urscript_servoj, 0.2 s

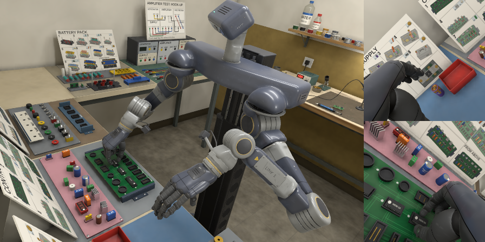R joints 73 39 -96 129 19 -91 43, 391 -181 41, -4 0 -100, 100 -2 -4, 8, tips 14 30 125, 15 62 126, 7 45 64, -10 41 58, -22 41 52. L joints 73 62 -64 128 56 -84 27, 440 235 191, 19 -4 -98, -96 20 -20, 96, tips 15 12 123, 21 -106 124, 4 -106 125, -13 -107 122, -28 -104 102. Torso joints 560. Base. Camera 832 599 741, -62 -62 -48, -75 64 14
servoj([1.2731, 0.6775, -1.6723, 2.2505, 0.3265, -1.5968, 0.7459]) # right
rq_move(234) # right
set_thumb([0.014, 0.030, 0.125]) # right
set_index([0.015, 0.062, 0.126]) # right
set_middle([0.007, 0.045, 0.064]) # right
set_ring([-0.010, 0.041, 0.058]) # right
set_little([-0.022, 0.041, 0.052]) # right
servoj([1.2792, 1.0864, -1.1229, 2.2372, 0.9786, -1.4599, 0.4696]) # left
rq_move(0) # left
set_thumb([0.015, 0.012, 0.123]) # left
set_index([0.021, -0.106, 0.124]) # left
set_middle([0.004, -0.106, 0.125]) # left
set_ring([-0.013, -0.107, 0.122]) # left
set_little([-0.028, -0.104, 0.102]) # left
set_torso([0.560])
set_base([0.000, 0.000, 0.0000])

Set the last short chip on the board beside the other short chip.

servoj([1.2717, 0.6784, -1.6696, 2.2528, 0.3276, -1.6003, 0.7462]) # right
rq_move(218) # right
set_thumb([0.015, 0.026, 0.125]) # right
set_index([0.015, 0.069, 0.125]) # right
set_middle([0.007, 0.042, 0.068]) # right
set_ring([-0.010, 0.040, 0.064]) # right
set_little([-0.021, 0.039, 0.055]) # right
set_base([0.000, 0.000, 0.0002])
